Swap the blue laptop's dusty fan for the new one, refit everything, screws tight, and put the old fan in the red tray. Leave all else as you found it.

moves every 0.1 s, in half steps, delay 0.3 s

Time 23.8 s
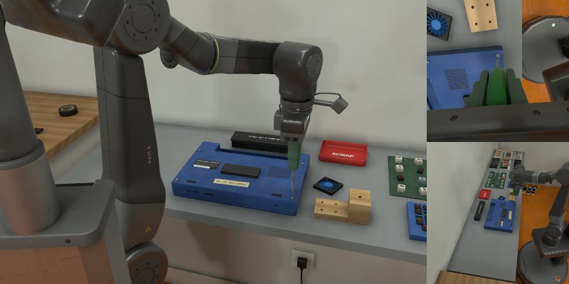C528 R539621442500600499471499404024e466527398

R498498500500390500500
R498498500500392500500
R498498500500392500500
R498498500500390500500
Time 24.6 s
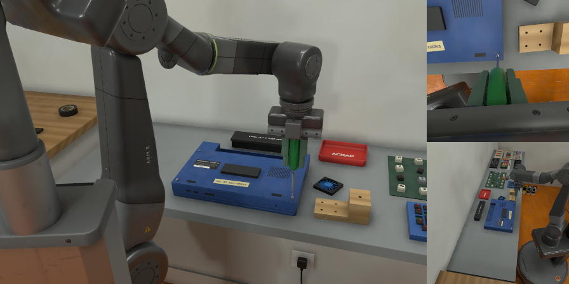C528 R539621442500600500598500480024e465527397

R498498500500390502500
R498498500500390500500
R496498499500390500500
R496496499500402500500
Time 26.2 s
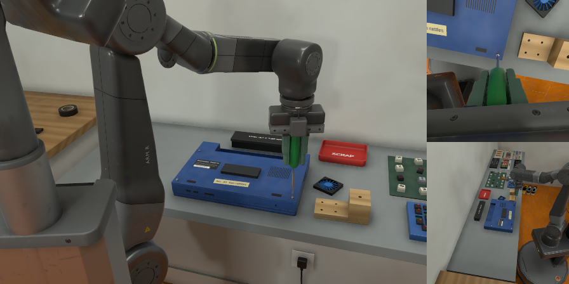C528 R539620442500600500599500484024e465527397

R498500500500618500500
R499502498500616500500
R497502497500616500500
R497502497500608500500
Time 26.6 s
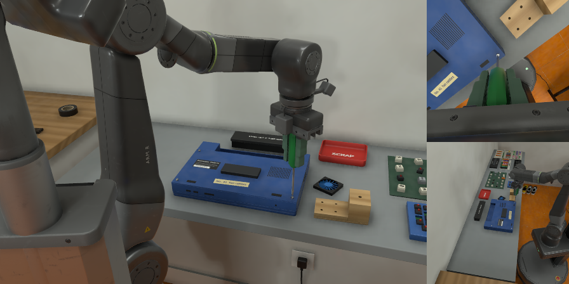C528 R539620442500600500549500413024e465527397

R500504502500566500500
R503506507500524500500
R501504506
hold
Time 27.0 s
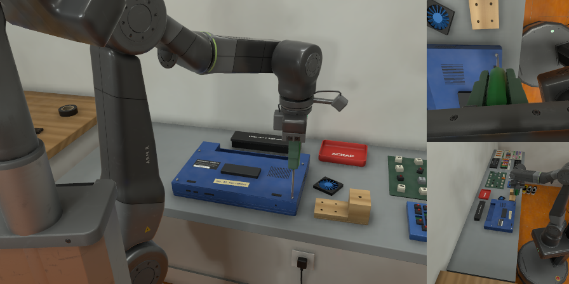C528 R539620442500600500476500403024e465527397

R498500501502498499500
hold
R500500502502492499500
R498498500502454500500
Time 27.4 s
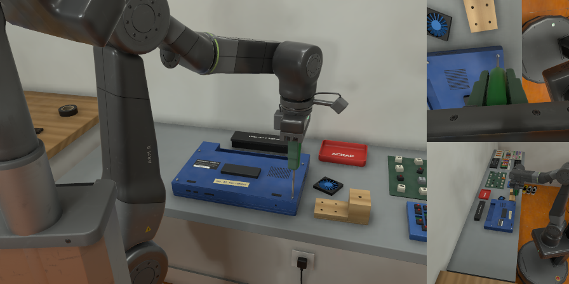C528 R539621442500600499466499406024e466527398

R497498497502412500500
R497498497502394500500
R498498500500390500500
R498498500500390500500
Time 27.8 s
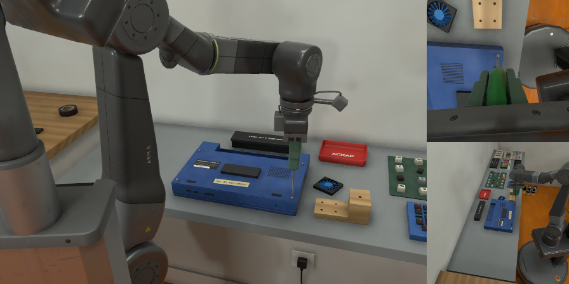C528 R539621442500600499490499400024e466527398

R498498500500390500500
R498498500502390500500
R498498500500392500500
R498498500500392500500
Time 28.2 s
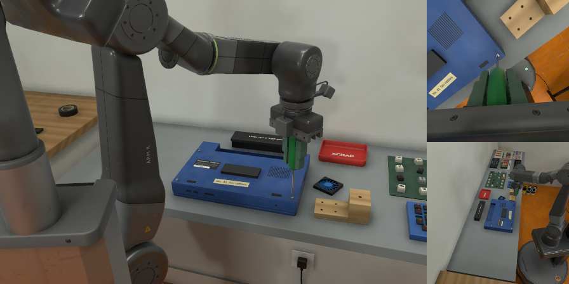C528 R539621442500600500567500426024e466527398

R498498500500390500500
R498498500502390500500
R498498500500390500500
R498498500500390500500
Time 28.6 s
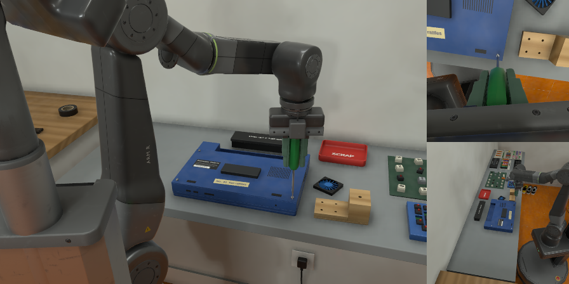C528 R539621442500600500600500501024e466527398

R498498500500390500500
R498498500500390502500
R498496500500402502500
R496494499500464500500
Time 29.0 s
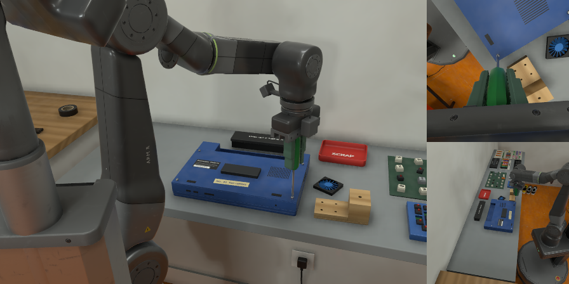C528 R539621442500600500566500575024e465527397

R496492499500532500500
R498492500500580500500
R500496500500606500500
R498498500500614500500
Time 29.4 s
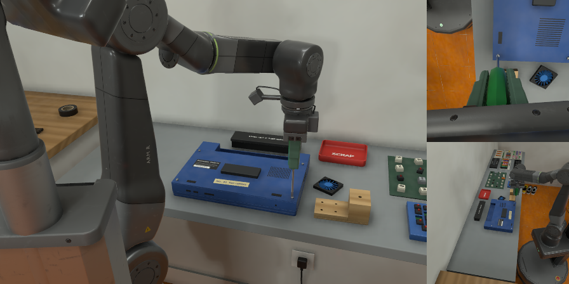C528 R539620442500600500522500598024e466527397

R498498500498616500500
R498498500498616500500
R498500501500616500500
R498500500500616500500
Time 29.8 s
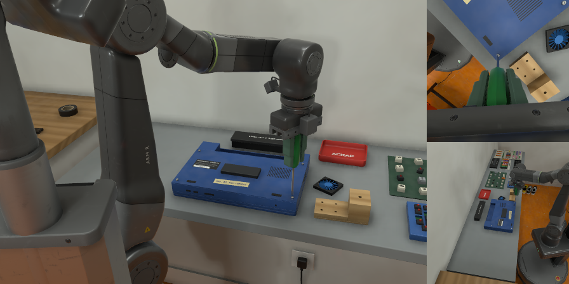C528 R539620442500600500587500549024e465527397

R498498500500616500500
R498498500500616500500
R498498501500616500500
R498500500500618500500
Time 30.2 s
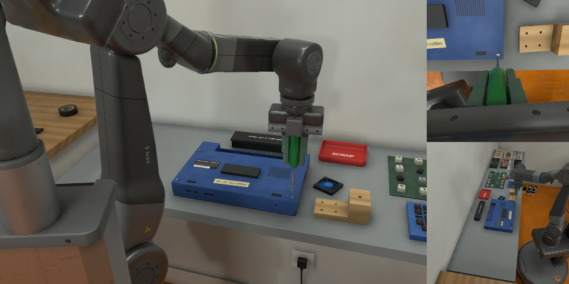C528 R539620442500600500593500462024e465527397

R499502498500618500500
R497502497500616500500
R496504499500608500500
R499504504500566498500
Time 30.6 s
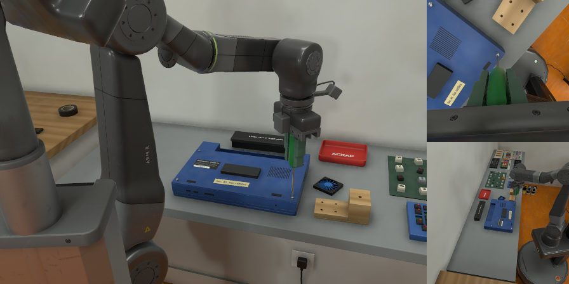C528 R539620442500600500528500404024e465527397

R501504506500522500500
R501504504500504500500
hold
hold
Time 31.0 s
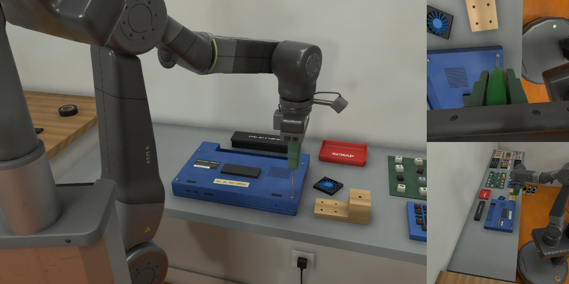C528 R539621442500600500467500406024e465527397

R498498500502452499500
R497498497502406499500
R497498497502392499500
R498498500500392500500
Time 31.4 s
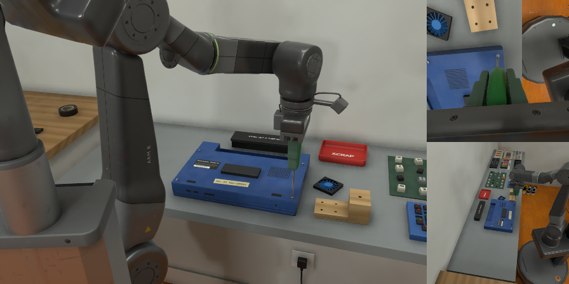C528 R539621442500600499471499404024e466527398

R498498500500390500500
R498498500500390500500
R498498500500392500500
R498498500500390500500
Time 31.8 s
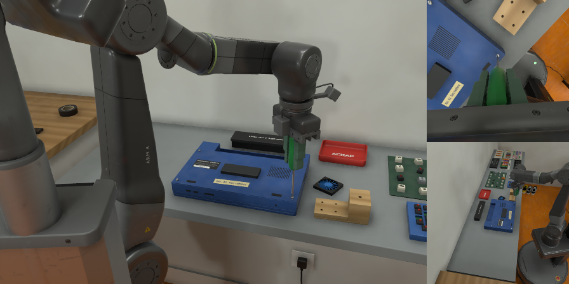C528 R539621442500600500550500414024e465527397

R498498500500390500500
R498498500500390500500
R498498500500390500500
R498498500500390500500
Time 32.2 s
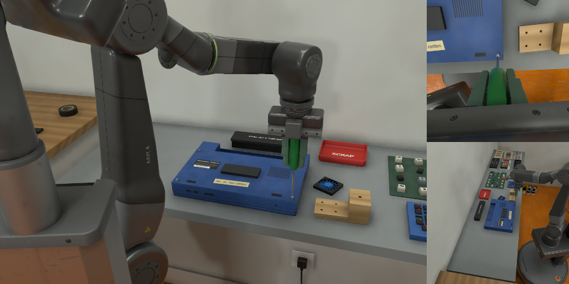C528 R539621442500600500595500470024e465527397

R498498500500390500500
R498498500500392502500
R498498500500392502500
R496498499500402500500
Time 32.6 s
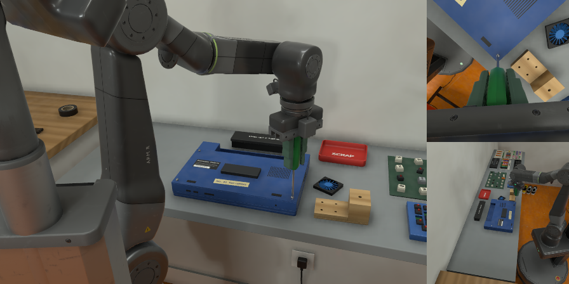C528 R539621442500600500586500551024e465527397

R496494499500462500500
R496490499500532500500
R498492500500580500500
R498496500500606500500
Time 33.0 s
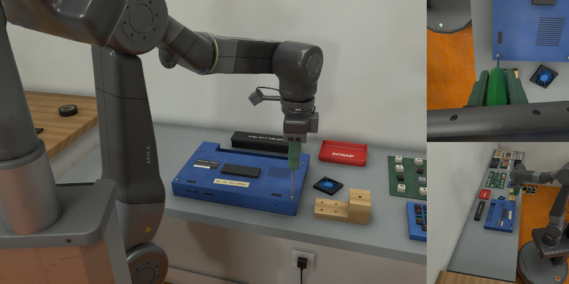C528 R539621442500600500520500598024e466527398

R498498500500614500500
R498498500500616500500
R498498500500616500500
R498500500500616500500
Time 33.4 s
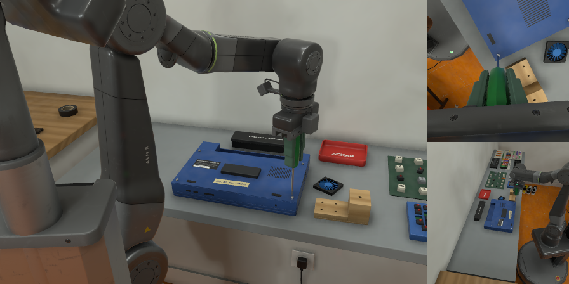C528 R539620442500600500575500567024e465527397

R498500501500616500500
R498498501500616500500
R498498500500616500500
R498500500500616500500
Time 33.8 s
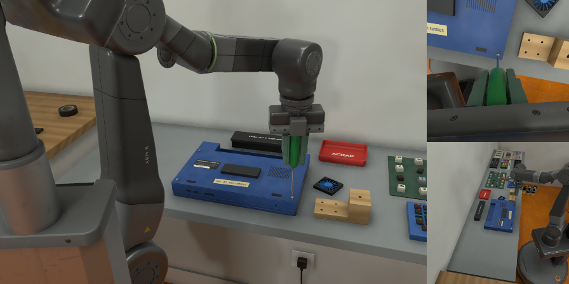C528 R539620442500600500600500495024e465527397

R498500500500616500500
R499502498500618500500
R499502498500618500500
R498502500500608500500
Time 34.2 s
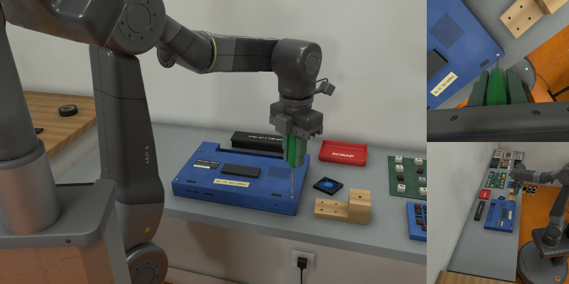C528 R539620442500600500549500413024e465527397

R499504504500566500500
R501506506500522500500
hold
hold
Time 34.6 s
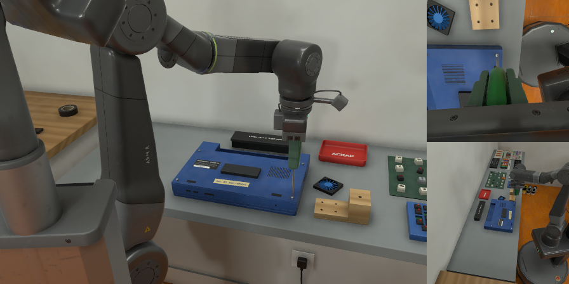C528 R539620442500600500470500405024e465527397

R500500502502500499500
hold
R500500502502492499500
R498498500502454499500
R497498497502412499500
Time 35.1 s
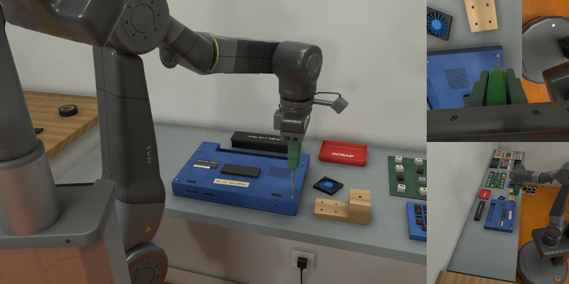C528 R539621442500600499466499406024e466527398

R497498497502394500500
R498498500500390500500
R498498500500390500500
R498498500500390500500
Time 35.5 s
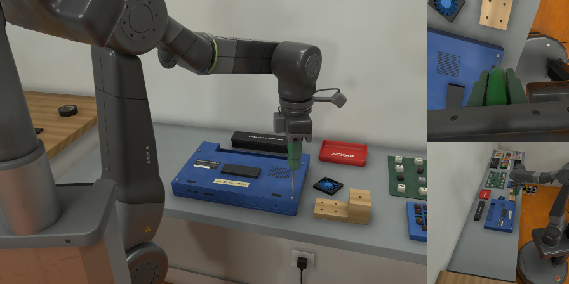C528 R539621442500600500511500401024e466527398

R498498500500392500500
R498498500500392500500
R498498500500390500500
R498498500502390500500
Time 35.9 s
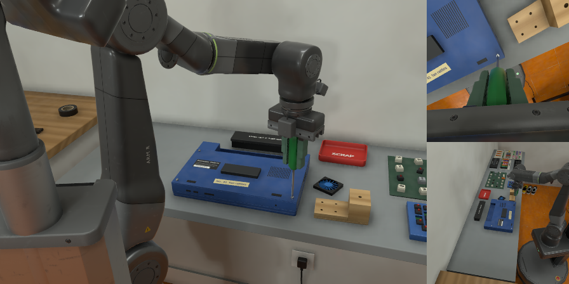C528 R539621442500600500581500442024e465527397

R498498500502390500500
R498498501500390500500
R498498501500390500500
R498498500500390500500
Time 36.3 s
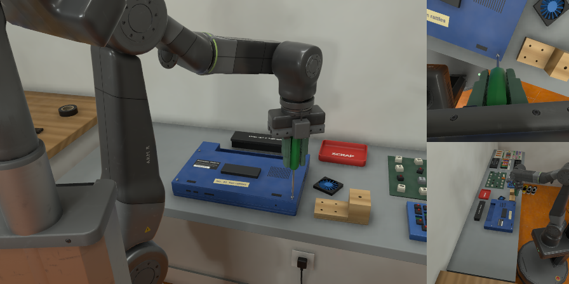C528 R539621442500600500598500522024e465527397

R498498500500390500500
R498498500500402500500
R498494500500464500500
R498490500500532500500
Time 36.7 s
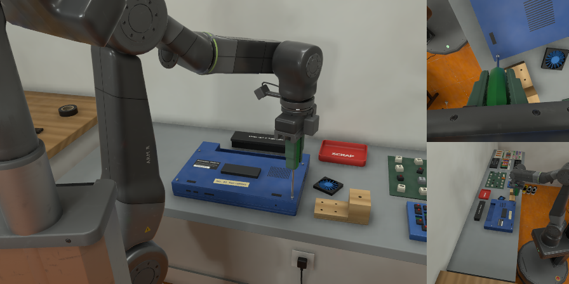C528 R539621442500600500548500588024e465527397

R498492500500580500500
R498496500500606500500
R498498500500614500500
R498498500500616500500
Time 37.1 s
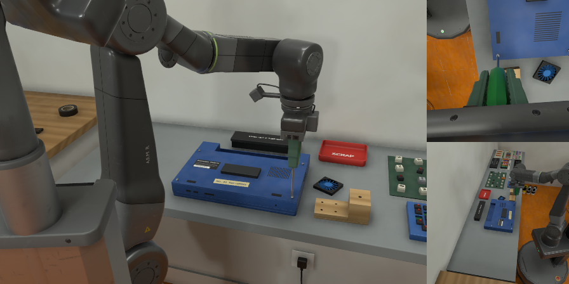C528 R539620442500600500540500592024e465527397

R498500500500616500500
R498500500500616500500
R498498500500616500500
R498498500500616500500
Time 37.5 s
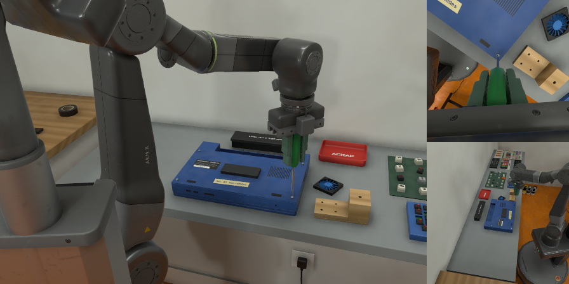C528 R539619442500600501596500528024e465527397

R498498500500616502500
R498500501500616502500
R498502500500618500500
R499502498500618498500
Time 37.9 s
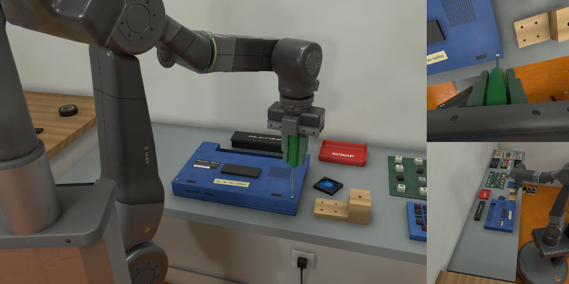C528 R539619442500600500588500452024e465527397

R497500497500616500500
R496502499500608500500
R499504504500566500500
R501506506500522500500
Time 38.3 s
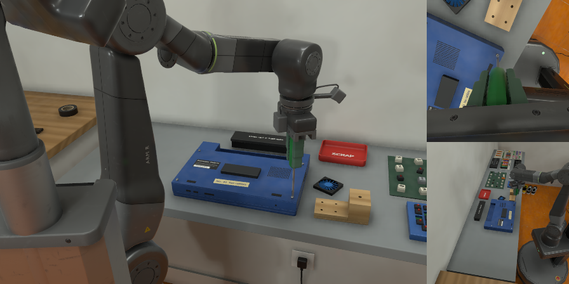C528 R539620442500600500506500400024e465527397

R501504504
hold
R500500502502500499500
hold
